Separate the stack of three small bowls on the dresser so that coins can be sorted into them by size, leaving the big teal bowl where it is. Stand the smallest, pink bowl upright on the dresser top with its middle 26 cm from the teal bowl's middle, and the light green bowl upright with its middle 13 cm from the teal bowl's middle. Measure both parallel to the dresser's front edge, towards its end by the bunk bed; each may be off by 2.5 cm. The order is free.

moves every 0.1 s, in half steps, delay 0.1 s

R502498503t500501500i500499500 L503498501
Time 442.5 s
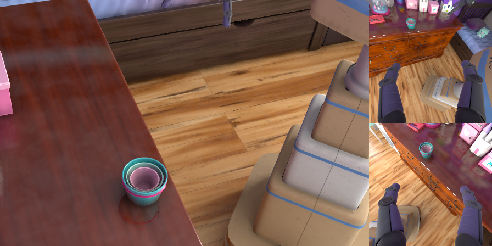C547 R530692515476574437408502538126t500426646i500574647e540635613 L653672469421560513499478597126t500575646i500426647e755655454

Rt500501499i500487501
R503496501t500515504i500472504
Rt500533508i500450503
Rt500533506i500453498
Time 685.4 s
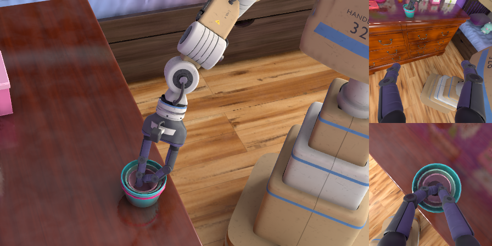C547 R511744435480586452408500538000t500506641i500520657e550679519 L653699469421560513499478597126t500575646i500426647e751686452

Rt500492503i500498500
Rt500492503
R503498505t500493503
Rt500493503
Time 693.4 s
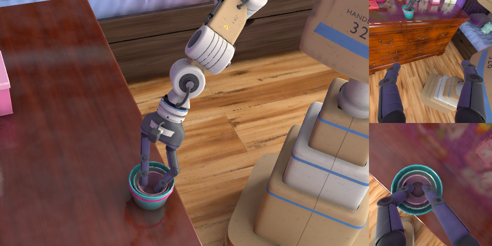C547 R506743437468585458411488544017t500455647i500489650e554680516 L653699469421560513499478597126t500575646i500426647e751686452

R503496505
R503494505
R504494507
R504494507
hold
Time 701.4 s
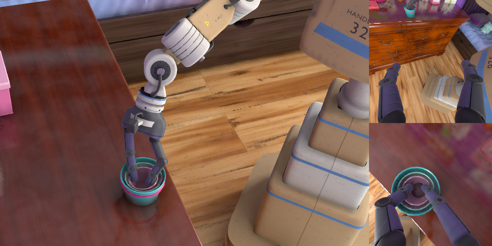C547 R500743439479585452409500541018t500453645i500487649e551682518 L653699469421560513499478597126t500575646i500426647e751686451

R505492504504500507500
hold
hold
hold
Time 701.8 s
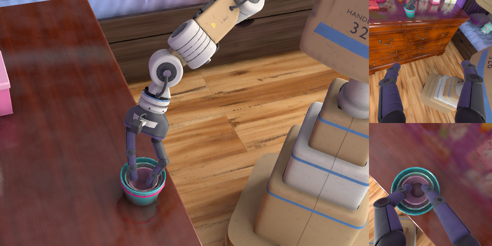C547 R500742439476585454409497541020t500451645i500488649e552682517 L653699469421560513499478597126t500575646i500426647e751686452

hold
hold
R508498505
hold
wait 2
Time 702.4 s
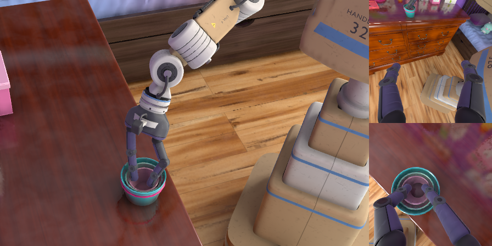C547 R500742439476585454409497541020t500451645i500488649e552682517 L653699469421560513499478597126t500575646i500426647e751686452

Rt500510501
hold
Rt500507501i500508503
Rt500503500
Ri500503501
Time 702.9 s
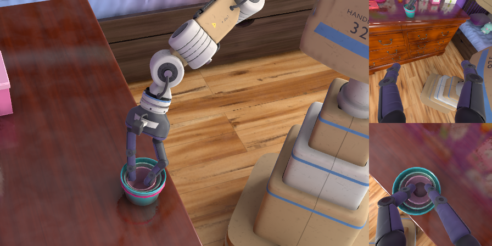C547 R501742439476585454409497541018t500460646i500494652e552682517 L653699469421560513499478597126t500575646i500426647e751686452

hold
hold
hold
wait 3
R501498509
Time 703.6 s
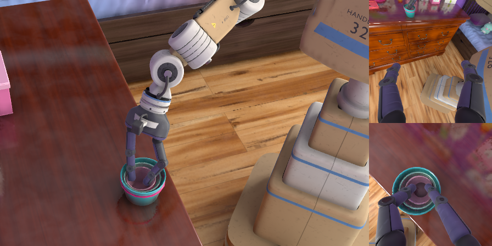C547 R501742439476585454409497541017t500461646i500494652e552682517 L653699469421560513499478597126t500575646i500426647e751686452

hold
hold
hold
R506498506
R510498506
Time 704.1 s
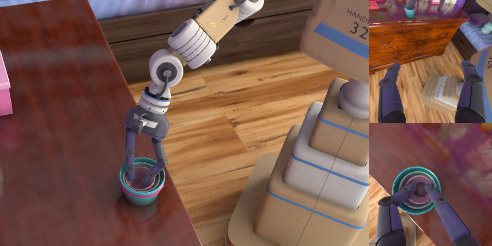C547 R500743439476585454409497541017t500461646i500495652e552681517 L653699469421560513499478597126t500575646i500426647e751686452

R510498506
R508500505501500502500
R508504505503504510500
R509508507506508515500t500501500
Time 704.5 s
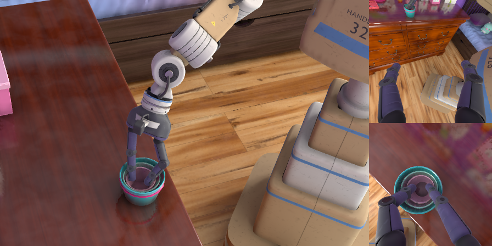C547 R501743439474585455409495542018t500462646i500496652e552681517 L653699469421560513499478597126t500575646i500426647e751686452

R507510508506506510500t500502500
R506512506t500503500
R506510506t500503500i501503501
R504508507i501503501
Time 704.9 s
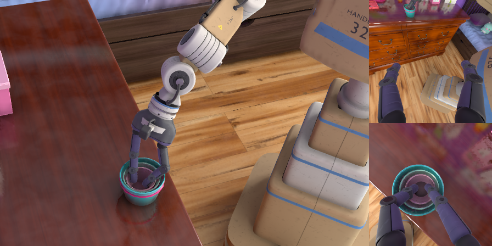C547 R502744439468585458411489545011t500467645i500494652e553681516 L653699469421560513499478597126t500575646i500426647e751686452

Ri501502501
hold
Rt500490500i500500499
Rt500479500i500499500
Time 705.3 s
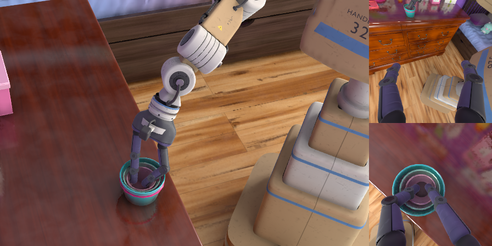C547 R502745439468585458411489545009t500468645i500493651e553681516 L653699469421560513499478597126t500575646i500426647e751686451

Rt500479500
Rt500479499i500505502
R505504504t500479498
Rt500479497
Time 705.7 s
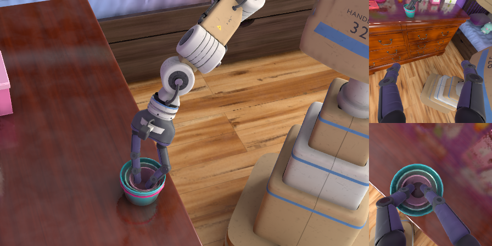C547 R501745439468585458411489545011t500455645i500482646e553681516 L653699469421560513499478597126t500575646i500426647e751686451

Rt500479497
hold
hold
hold
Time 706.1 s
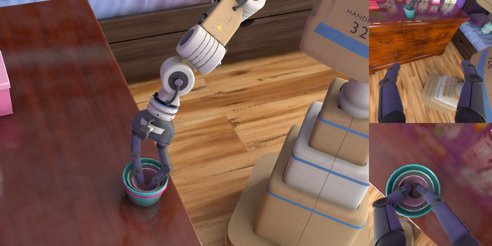C547 R501745439468585458411488545012t500449645i500478643e553681516 L653699469421560513499478597126t500575646i500426647e751686452

hold
R507500503
R507498503
R507496503
R506494506
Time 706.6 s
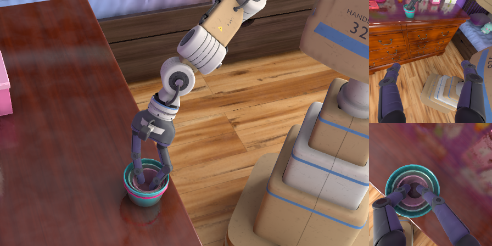C547 R502744439468585458411488545013t500448645i500478643e553681516 L653699469421560513499478597126t500575646i500426647e751686452

R506494506
hold
hold
hold
R505502504497500495500
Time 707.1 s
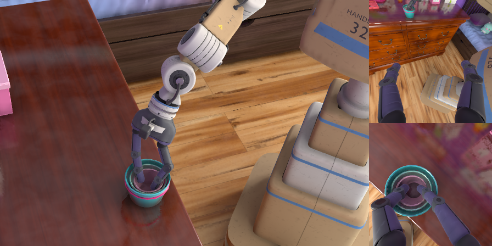C547 R502744439467585458411488545016t500446644i500479644e553680516 L653699469421560513499478597126t500575646i500426647e751686452

R507502503492500491500
R506502506491500489500
R505502504493498488500
R507502503492498486500
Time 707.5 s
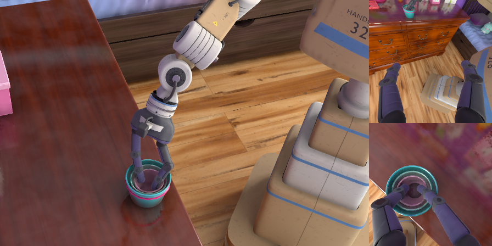C547 R502744439473585455411496545017t500446644i500479644e550681518 L653699469421560513499478597126t500575646i500426647e751686452

R507502503492500486500
R505502504494500490500
R507502503495500491500t500503502
Rt500506503
